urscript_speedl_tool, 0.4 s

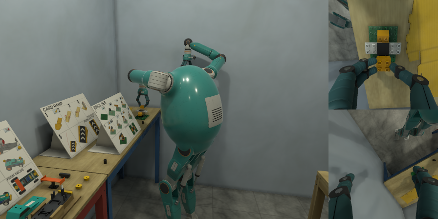R 197 188 2002, -1 100 -1, -65 -1 -76, 126, tips 0 -75 146, 12 74 147, -12 74 147. L -174 469 1912, 0 100 -1, -96 0 29, 26, tips 0 22 145, 12 -21 146, -12 -20 146. Base. Camera 568, 0 26 97, 100 -2 0

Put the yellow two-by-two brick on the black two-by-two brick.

speedl(in_tool([0.000, 0.000, 0.000, 0.00, 0.00, 0.00]), a=5) # right
rq_move(0) # right
set_thumb([0.000, 0.000, 0.000]) # right
set_index([0.000, 0.000, 0.000]) # right
set_middle([0.000, 0.000, 0.000]) # right
speedl(in_tool([-0.009, -0.004, 0.013, 0.00, 0.00, 0.00]), a=5) # left
rq_move(233) # left
set_thumb([0.000, 0.000, 0.000]) # left
set_index([0.000, 0.000, 0.000]) # left
set_middle([0.000, 0.000, 0.000]) # left
set_base([0.000, 0.000, 0.000])
